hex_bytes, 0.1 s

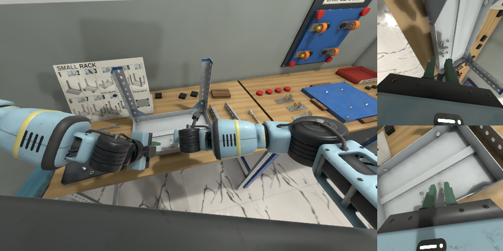R -6 510 388, -5 75 66, 99 11 -5, 21. L -121 449 280, 30 78 55, 9 -59 80, 22. Base. Head 5 49. Camera 575, 0 75 66, 100 0 0

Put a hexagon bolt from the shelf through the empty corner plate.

7FF7FE8097D57F87E0CF87E68F07BB763744800CBC800800800800800
